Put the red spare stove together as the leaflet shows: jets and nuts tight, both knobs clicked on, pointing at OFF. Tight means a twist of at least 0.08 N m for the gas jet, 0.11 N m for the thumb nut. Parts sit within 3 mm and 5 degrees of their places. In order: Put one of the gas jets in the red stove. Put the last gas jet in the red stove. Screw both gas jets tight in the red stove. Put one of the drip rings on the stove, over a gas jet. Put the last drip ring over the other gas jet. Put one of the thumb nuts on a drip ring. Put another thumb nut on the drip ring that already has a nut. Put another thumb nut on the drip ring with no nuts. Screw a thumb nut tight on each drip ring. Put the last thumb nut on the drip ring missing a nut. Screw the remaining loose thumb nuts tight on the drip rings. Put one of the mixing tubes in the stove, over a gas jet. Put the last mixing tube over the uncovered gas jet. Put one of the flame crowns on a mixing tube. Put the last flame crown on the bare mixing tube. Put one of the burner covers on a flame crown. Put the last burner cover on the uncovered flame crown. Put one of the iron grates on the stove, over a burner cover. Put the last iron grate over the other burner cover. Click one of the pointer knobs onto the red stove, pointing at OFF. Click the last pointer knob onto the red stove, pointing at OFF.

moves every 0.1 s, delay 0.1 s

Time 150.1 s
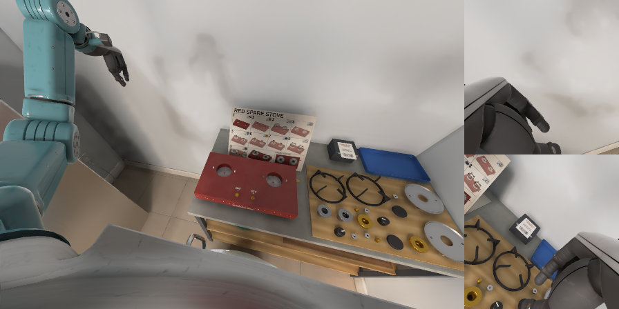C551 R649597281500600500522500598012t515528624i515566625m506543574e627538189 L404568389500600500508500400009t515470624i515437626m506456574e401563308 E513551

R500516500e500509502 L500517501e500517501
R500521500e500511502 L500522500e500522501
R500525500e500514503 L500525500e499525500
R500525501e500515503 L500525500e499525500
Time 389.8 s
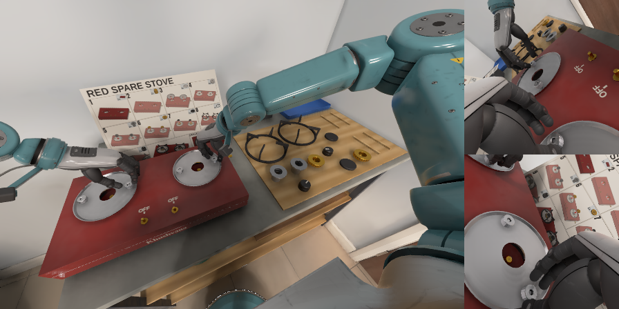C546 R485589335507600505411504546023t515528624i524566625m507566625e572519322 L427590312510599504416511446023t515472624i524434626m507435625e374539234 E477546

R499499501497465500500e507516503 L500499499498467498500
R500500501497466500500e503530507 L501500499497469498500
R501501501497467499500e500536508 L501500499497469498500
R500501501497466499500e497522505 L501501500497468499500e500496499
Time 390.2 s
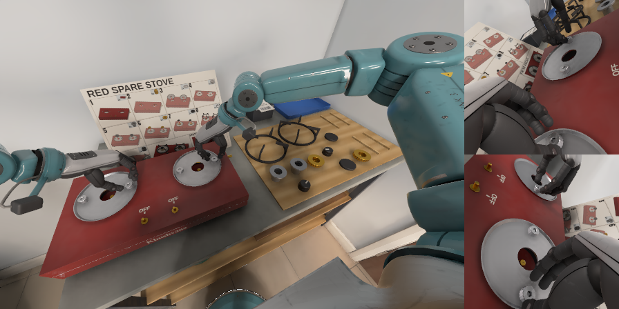C546 R485589336506600504400506498023t515528624i524566625m507566625e575525323 L427590311510599506451510414023t515472624i524434626m507435625e373528228 E477546

R500500500497464499500e483521507 L501499500497466499500e498513502
R499500500497462498500 L499500500497463498500e499523508
R499502500496456498500 L499501502497458498500
R499503501496450498500 L500502502496452498500
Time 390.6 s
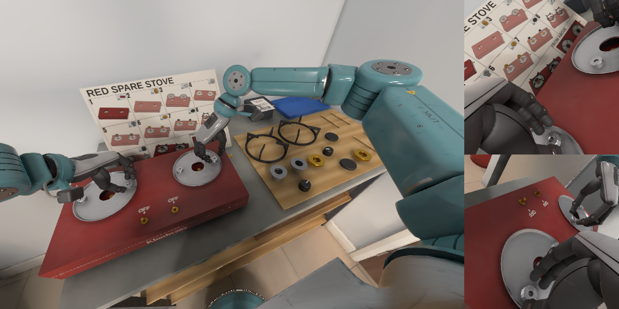C546 R485589335506600502415507448023t515528624i524566625m507566625e569535326 L427590311509599506499506400023t515472624i524434626m507435625e373531229 E477546

R500505500495446498500e443509502 L500503501496449499500
R500506500496445497500e439505497 L500505501496448499500
R499505500497460498500e454503495 L500505500497462499500
R499503500499482498500 L501503500498482500500
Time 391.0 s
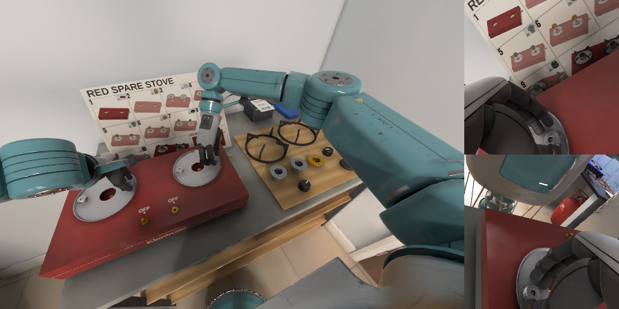C546 R484591335507600500474502403023t515528624i524566625m507566625e548540327 L427592312507600506564500423023t515472624i524434626m507435625e380532244 E477546

hold
hold
R500500500
Rt500504500i500496500m500496500 Lt500495500i500504500m500503501
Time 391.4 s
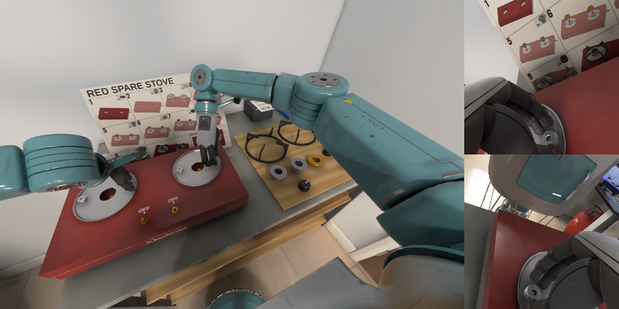C546 R485592335508600500482502402023t515528624i524566625m507566625e542540326 L427592312507600506571499429023t515472624i524434626m507435625e383531248 E477546

R500501500t500505500i500495500m500495500 L499501499t500494500i500505500m500504501
R501502501t500505500i500494500m500495500 L499502499i500506500m500505500
Rt501500500i500494500m500495500 Lt500500499i500506500m500506500
R500501500t500499500i500494500m500495500 Lt500501500i500506500m500506500
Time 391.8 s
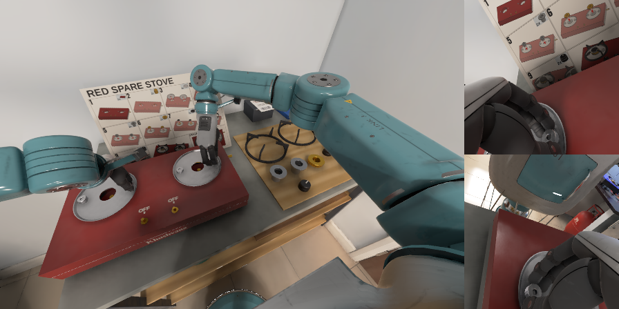C546 R485592336509600501482502402015t515531625i524561626m507561626e542540326 L427592311507600506571499429015t515469625i524439626m507439626e383532248 E477546

Rt501505499i499498499m500498499 Li500501500m500506500
R500501501501506501500t501512497i499497498m499497498 L501501500501506500500t500495499i499503499m500501499
R500501501503526501500t502517495i498495497m499495497 L501501500502525501500t501488497i499505498m499502498
R501501500504545502500i498493497e549496505 L501501499503542501500t501483495i499508497m499505496
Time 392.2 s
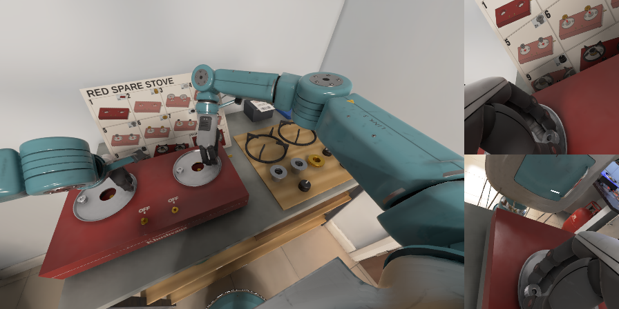C546 R485592336508600501475503403013t515532624i524560626m506560625e543540326 L427592311507600506565500424013t515470625i524441626m507442626e382532247 E477546

R501501500504554503500i498492497m500493497 L500500499504550502500
R500500500504554503500 L500500500505550501500t500487496
R500500500504548503500t502514496e543487494 L501500500504546501500t498488496m500503499e490499473
R500500500503543503500 L503501499504541501500t496487496i499509497e495493483
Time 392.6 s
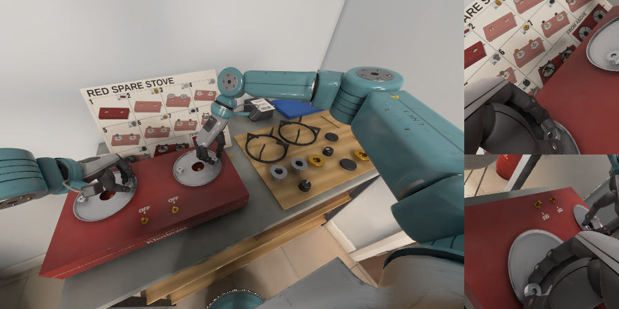C546 R485592336507600503416507447012t515533624i524560625m506559625e565538327 L426592311508599506502506400010t519468624i524440626m506445623e374534232 E477546

R500500500503540502500e523475492 L502501499503537501500
R500500500503538502500 L501501500503535501500t500488496m500504498
R500500500503536502500 L500501500503534501500m500505498
R501501499503536502500 L500501501503534501500
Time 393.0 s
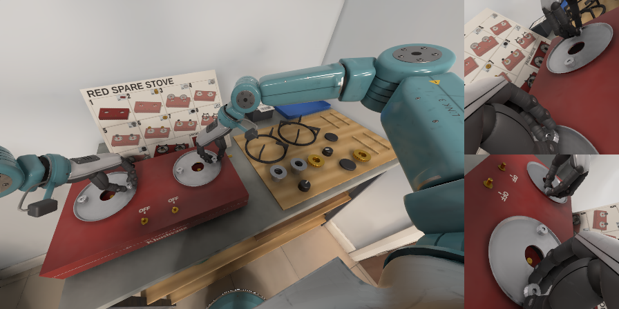C546 R485592336506600504400506501012t514533624i524560625m507559625e574529324 L427593312510599506451511413010t514467624i525441626m506442625e373532228 E477546

R500501499503538501500e500494499 L500501501503535501500
R500501500503539502500 L500501500503537502500
R500501500503544502500 L500501500503541502500e509513525
R499501500504550502500 L500501500504547502500
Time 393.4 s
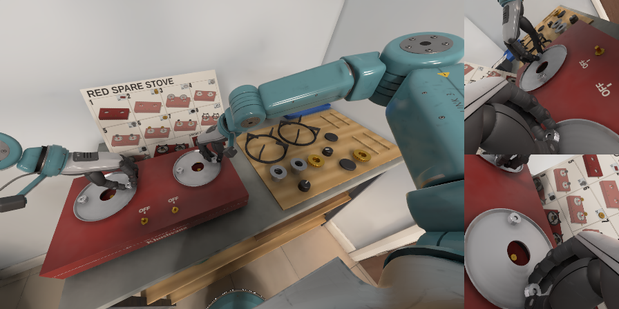C546 R485592335507600505415503553012t514533624i524560625m507560625e574525323 L426593312511599505415512449010t515467624i525441626m506443625e374539232 E477546

R499500501505554502500e457497506 L500501500504551502500
R499500501506555502500 L500500500504551502500
R499500501506556502500e443500501 L500500500505551503500e530500544
R499500501506556501500 L500500500505551503500
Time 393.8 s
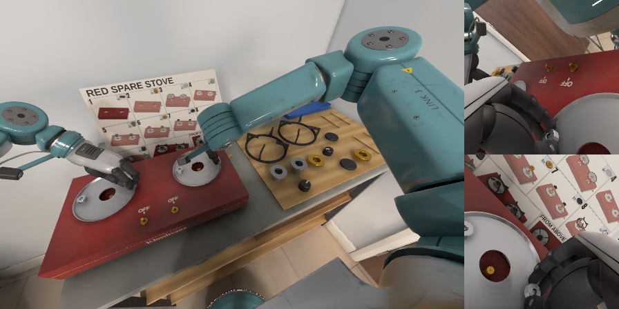C546 R485592335507600506475496597012t514533624i524560625m507559625e559524325 L427592311512599503402512518010t515467624i525441626m506442625e381543248 E477546

R500500501505556501500e444498492 L500500500505552503500
R500500501505556501500e448495488 L500501500504551503500t502488497i497510497
R500499500504542501500 L500500499503538502500
R500500500502521500500 L499500500501518501500
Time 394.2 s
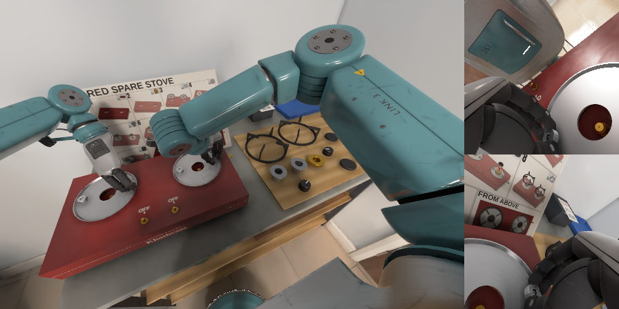C546 R485592335510599506550490586012t513533624i523559625m506559625e537523323 L427592312511599501439506579010t515467624i524442626m506443625e396542264 E477546

L499500500500505501500
hold
hold
R500499501t503511497i499495499m500496498 L499499500t501490497i499506498m500503499
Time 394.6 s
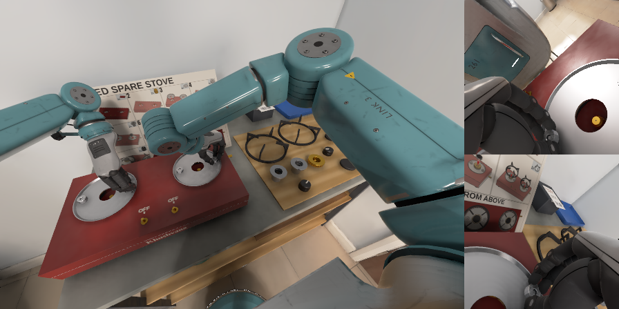C546 R485592335510599506559489580012t513533624i523559625m506559625e533524322 L427592311511599501447505585010t515468624i524442626m506443625e399542266 E477546

R500497501499497499500t501503500i500499500m500499500 L499498500500496500500t500497499i500502499m500501499
R500496501498479498500t500499500i500501500m500501500 L499497500499477500500t500501500i500499500m500499500e484498487
R500495500496458498500t500499500i500502500m500502500 L499495500497456499500t500501500i500499500m500499500
R501494499495448498500t500499499i500503500m500503500e545484505 L499493500496444498500t500502500i499498500m500499500e460499461
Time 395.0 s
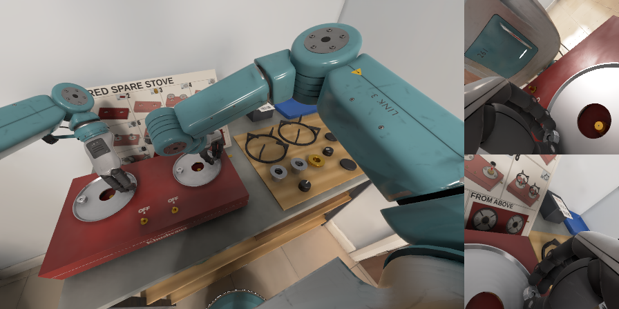C546 R484591336510599507541490590015t513530625i523560625m507559625e535523322 L427592311510599501431506572013t514469624i524440626m506441625e397542264 E477546

R501495499495445498500t500499499i500503500m500503500e551488504 L500494500495442497500t500503500i499498500m500498500e460499456
R501497500495445497500t501497500i500504500m500505500e555495502 L500497500495442496500t501505500i500493500m500494500e463497451
R501499500495445497500 L500498499495441496500t501502500i500495500
R501500500494445498500e552505498 L500498499495441497500
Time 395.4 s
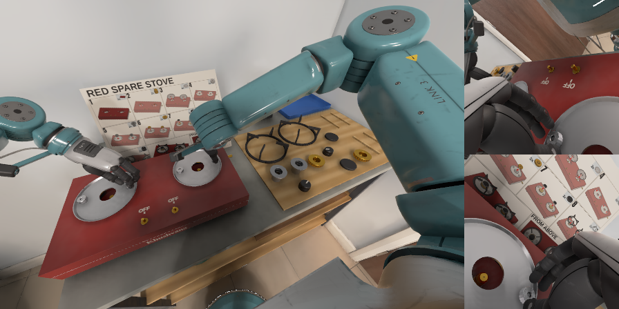C546 R485590335508599507465496594020t514529624i523564625m507564625e555518324 L427590312510599504401511498021t515472624i524436626m506437625e382541248 E477546

R501500500494446498500t501500500i500501500 L500499500496443497500e481481457
R500499501496455499500t501500500e529499494 L501499500497452497500m501499500e491486476
R500499501496463499500 L501498499498461497500i500500499e495478480
R500499501497468499500 L501499499498466497500
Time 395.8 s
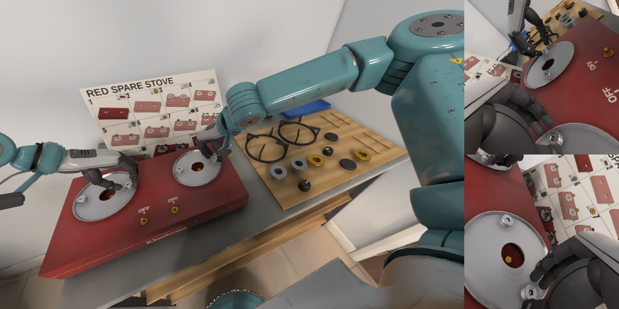C546 R485589335507600506413503549023t515528624i524565625m507566625e572519322 L426590311509599504428510431023t515472624i524434626m506435625e373535231 E477546

R500499501497470500500 L501498499498468497500
R500500501497470500500e506520504 L502500499498469498500
R499500501497470499500e502530507 L501500500498469498500e500501499
R500500501497470499500e497536508 L501500500497468498500e499516504
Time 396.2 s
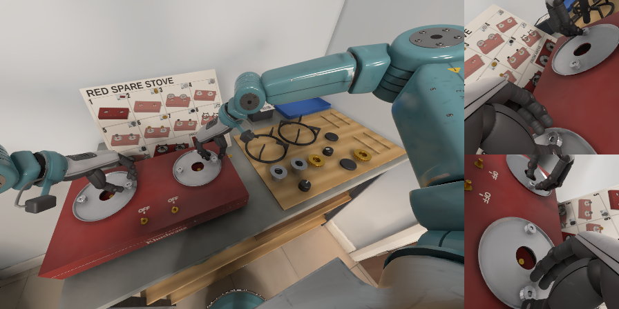C546 R485589335506600504400506506023t515528624i524565625m507566625e575523323 L427590311509599506467509406023t515472624i524434625m507434625e374526228 E477546

R500501501497462498500e487538509 L499501500496460499500e501522512
R500501501496453498500 L500502501496450499500
R500502501495447498500 L500504502496444498500
R499503500495445498500 L500505502496445498500
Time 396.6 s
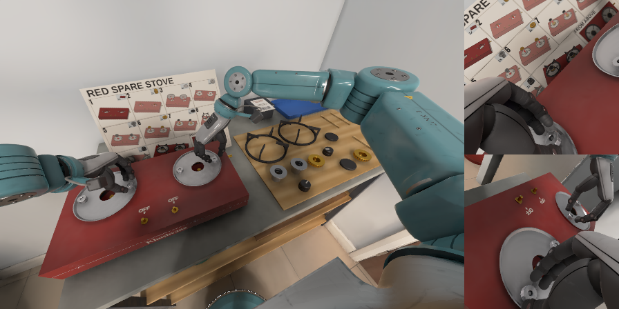C546 R485589336507600502414507450023t515528624i524565625m507566625e570537326 L427591311508599506528503404023t515472624i524434625m507434625e375533233 E477546

R499506499496445498500e442507503 L500504500497461499500
R499506500496446498500e442500497
R500503500498463498500e457498497
R500501500500484498500 L500500500
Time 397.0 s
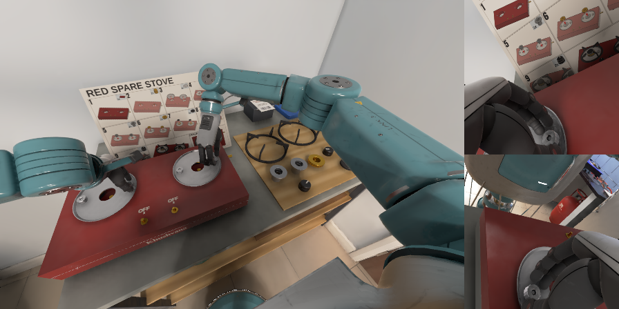C546 R485591335507600500472502404023t515528624i524565625m507566625e548541327 L427592311507600506567500426023t515472624i524434625m507434625e381533246 E477546

hold
hold
hold
R499500500500500500500
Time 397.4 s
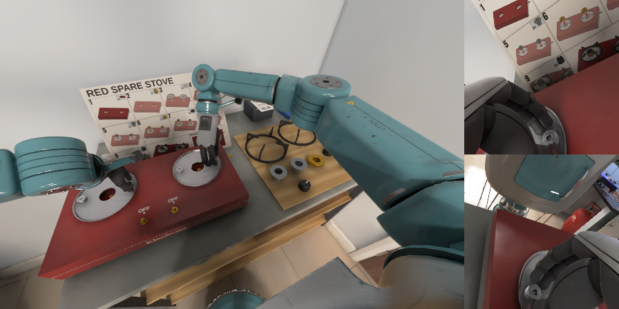C546 R485592335508600501479502402023t515528624i524565625m507566625e543541327 L427592311507600506567500425023t515472624i524434625m507434625e381533247 E477546

Rt500502500i500499500m500499500 Lt500498500m500502500
R500501500t500505500i500496500m500495500 L500501500500499500500t500495500i500504500m500505500
R500502500t500505500 L500502500t500495500m500505500
Rt500505500i500496500m500495500 Lt500495500i500504500m500505500
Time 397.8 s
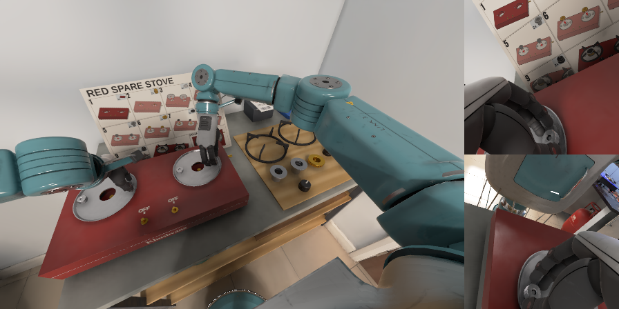C546 R485592335508600501479502402018t515530624i524563625m507563625e543541327 L427592311507600506567500426018t515470624i524436625m507437625e382533247 E477546

Rt500505500i500495500m500495500 Lt500501500i500504500m500505500
Rt500500499m499500500 Lm500506500
R500502500500501500500t500503499i500499500m500499499 L500501500500502500500i500504500m500500499
R500502500502517500500t500509497i499498498m500497498 L500501500501517501500t500495499i500500499m499502499e490499485
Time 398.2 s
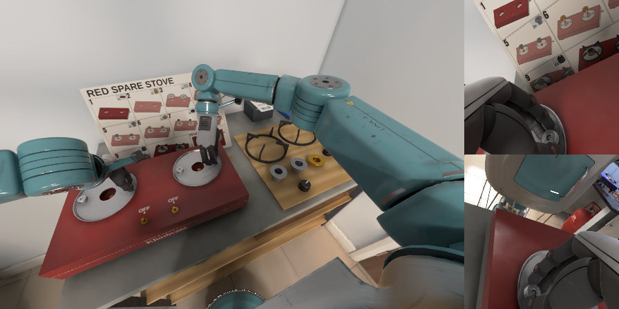C546 R485592335508600501479502402014t515531625i524560626m506561626e543541327 L427592311507600506567500426015t515470625i524440625m507442626e382533247 E477546

R501502500504537501500t501515496i499496498m500494498 L500501500503537501500t501489497i499502499m499504498
R501501500504549502500t502516495i499493497m499493497e554495502 L500500499504549502500t501485496i499505498m499507497e479502458
R500501500504552503500i499493498 L500500499505552502500t501485495i499506498m500507497
R500501499503547503500t503514496 L501500500504547501500t499488496m500506497e489497471
